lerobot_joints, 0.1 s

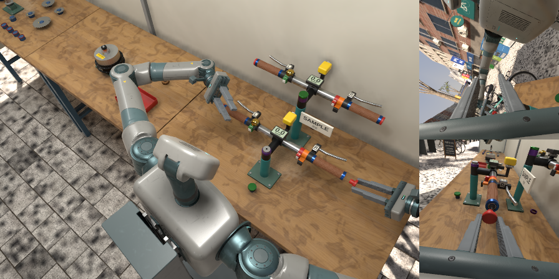R joints 80 64 -92 87 -23 70 -96, 576 -277 168, -10 92 -37, 99 11 0, 31. L joints 81 72 -86 113 -2 71 -153, 411 199 337, -39 -92 2, -48 18 -86, 40. Torso joints 712. Base. Camera -108 -372 1279, 34 47 -82, 73 -68 -9
{"right_j1.pos": 79.7, "right_j2.pos": 64.4, "right_j3.pos": -92.2, "right_j4.pos": 86.5, "right_j5.pos": -23.2, "right_j6.pos": 70.4, "right_j7.pos": -95.5, "right_grip.pos": 24, "left_j1.pos": 81.4, "left_j2.pos": 71.5, "left_j3.pos": -86.4, "left_j4.pos": 113.2, "left_j5.pos": -1.9, "left_j6.pos": 71.4, "left_j7.pos": -153.3, "left_grip.pos": 32, "t1.pos": 711.8, "forward.pos": 0.0, "left.pos": 0.0, "turn_left.pos": 0.0}

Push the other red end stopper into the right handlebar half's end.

{"right_j1.pos": 79.7, "right_j2.pos": 63.2, "right_j3.pos": -92.0, "right_j4.pos": 86.9, "right_j5.pos": -23.5, "right_j6.pos": 69.5, "right_j7.pos": -94.9, "right_grip.pos": 0, "left_j1.pos": 81.4, "left_j2.pos": 71.5, "left_j3.pos": -86.4, "left_j4.pos": 113.1, "left_j5.pos": -1.9, "left_j6.pos": 71.4, "left_j7.pos": -153.3, "left_grip.pos": 32, "t1.pos": 711.8, "forward.pos": 0.1, "left.pos": 0.0, "turn_left.pos": 0.0}
